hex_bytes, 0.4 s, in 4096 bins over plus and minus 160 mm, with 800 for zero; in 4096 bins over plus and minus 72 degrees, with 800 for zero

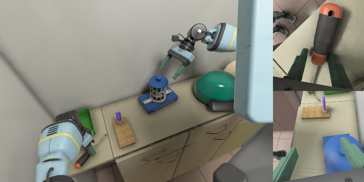R 125 437 557, -60 70 -40, -56 0 83, 80. L -259 671 289, 17 97 -17, -82 23 53, 39. Base. Camera 690, -4 71 71, 100 6 0

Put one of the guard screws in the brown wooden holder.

80080080080080080046E80B7FD791800800800A65800800800
